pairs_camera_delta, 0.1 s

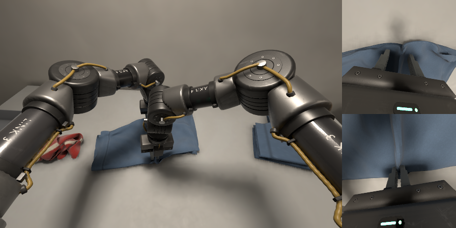R -64 165 643, -14 68 72, 97 -6 25, 9. L -81 18 795, -3 53 85, 99 -7 8, 50. Base. Head 5 42. Camera 577, 0 -74 -67

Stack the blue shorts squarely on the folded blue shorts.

R: position x=+0 y=+0 z=+0 grip=-4 | L: position x=-2 y=-18 z=-20 rotation rx=-2.0 ry=+4.4 rz=+6.4 | base forward=+0 left=+0 turn_left=+0.0 | head pan=-0.1 tilt=+0.1
